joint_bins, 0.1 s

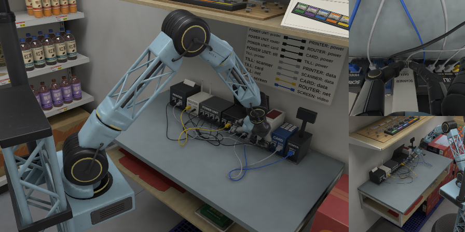R joints 13 36 7 102 35 21 -146, 841 -23 65, 43 22 -88, -32 94 8, 9, tips 0 -17 176, 30 126 155, 0 14 178, -30 126 155. Torso joints 456. Base. Camera -126 -818 851, 47 73 -49, 85 -53 2

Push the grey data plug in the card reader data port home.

128 127 127 129 128 129 129 15 128 128 128 128 128 128 128 128 128 128 128 128 128 128 128 128
